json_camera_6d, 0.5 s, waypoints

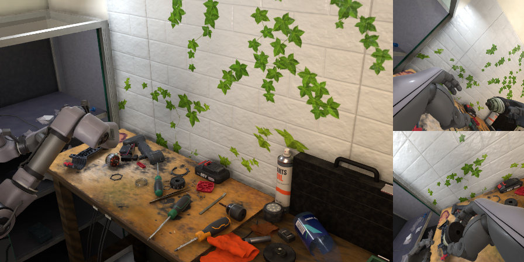R -317 6 1314, -64 13 76, 76 -5 65, 44, tips 15 16 124, 23 75 126, 5 76 125, -12 43 55, -28 40 50. L -443 29 1425, 90 21 -37, -42 60 -68, 52, tips 15 -13 125, 24 -80 125, 5 -81 125, -11 -40 66, -27 -37 59. Base. Camera 1462, -3 -90 -43
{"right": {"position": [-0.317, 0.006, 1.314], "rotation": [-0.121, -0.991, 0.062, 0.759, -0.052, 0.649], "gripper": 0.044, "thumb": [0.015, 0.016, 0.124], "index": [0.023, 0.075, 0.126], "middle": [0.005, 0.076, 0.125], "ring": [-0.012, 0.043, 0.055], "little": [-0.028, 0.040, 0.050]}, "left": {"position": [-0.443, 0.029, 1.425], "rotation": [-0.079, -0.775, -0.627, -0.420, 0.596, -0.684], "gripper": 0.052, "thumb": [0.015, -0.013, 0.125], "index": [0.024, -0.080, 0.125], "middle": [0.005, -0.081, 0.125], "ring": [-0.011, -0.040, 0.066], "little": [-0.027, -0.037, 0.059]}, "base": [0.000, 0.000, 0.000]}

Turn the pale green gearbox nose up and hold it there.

{"right": {"position": [-0.364, 0.019, 1.323], "rotation": [0.007, -0.966, -0.260, 0.616, -0.201, 0.762], "gripper": 0.029, "thumb": [0.020, 0.061, 0.108], "index": [0.022, 0.053, 0.120], "middle": [0.005, 0.052, 0.117], "ring": [-0.012, 0.043, 0.055], "little": [-0.028, 0.040, 0.050]}, "left": {"position": [-0.441, 0.004, 1.378], "rotation": [-0.201, -0.834, -0.514, -0.572, 0.526, -0.630], "gripper": 0.052, "thumb": [0.015, -0.014, 0.124], "index": [0.024, -0.080, 0.125], "middle": [0.005, -0.081, 0.125], "ring": [-0.011, -0.040, 0.066], "little": [-0.027, -0.037, 0.059]}, "base": [0.000, 0.000, 0.000]}
